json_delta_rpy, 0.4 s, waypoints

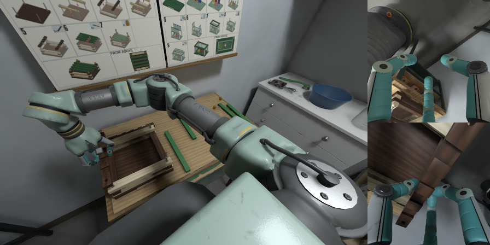R 476 69 269, -1 -6 -100, 11 99 -6, 19, tips 0 -27 146, 6 11 141, -6 11 141. L 301 403 297, 0 0 -100, 29 96 0, 49, tips 0 33 147, 28 -17 146, -28 -16 147. Base. Head -34 46. Camera 92 -42 715, 57 -40 -72, -57 -82 0

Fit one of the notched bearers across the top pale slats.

{"right": {"position": {"x": 2.0, "y": 0.0, "z": -10.3}, "rotation": {"roll": -0.3, "pitch": -0.3, "yaw": 0.0}, "grip": 0.03, "thumb": {"thumb_x": 0.0, "thumb_y": 23.2, "thumb_z": -11.0}, "index": {"index_x": -10.0, "index_y": -13.0, "index_z": -9.0}, "middle": {"middle_x": 11.0, "middle_y": -14.0, "middle_z": -9.0}}, "left": {"position": {"x": 0.0, "y": 0.1, "z": 0.0}, "rotation": {"roll": 0.1, "pitch": 0.0, "yaw": 0.0}, "thumb": {"thumb_x": 0.0, "thumb_y": 0.6, "thumb_z": 0.2}, "index": {"index_x": -0.1, "index_y": -0.3, "index_z": 0.6}, "middle": {"middle_x": -0.3, "middle_y": -0.3, "middle_z": 0.1}}, "base": {"forward": 0.1, "left": 0.0, "turn_left": 0.0}, "head": {"pan": 0.1, "tilt": -0.1}}
